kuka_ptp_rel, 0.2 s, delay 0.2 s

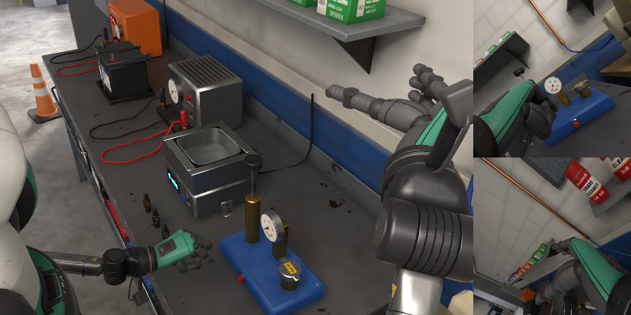R joints 64 55 -19 105 -83 49 -95, 484 -165 1598, 9 99 6, 100 -9 -1, 96, tips 15 -12 123, 21 106 124, 4 106 125, -13 107 122, -28 104 102. L joints -28 34 -18 122 -67 -26 90, 411 184 1014, 71 -7 -70, -69 6 -72, 0, tips 21 -44 80, 17 -48 125, 6 -43 74, -10 -40 66, -22 -39 60. Torso joints 445. Camera 121 -490 1814, 39 72 -57, 88 -48 -1

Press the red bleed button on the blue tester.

R: PTP_REL {A1 0.06, A2 -0.07, A3 -0.08, A4 -0.06, A5 -0.06, A6 0.01, A7 0.00}
L: PTP_REL {A1 0.06, A2 0.02, A3 -0.01, A4 -0.06, A5 0.05, A6 0.02, A7 0.02}
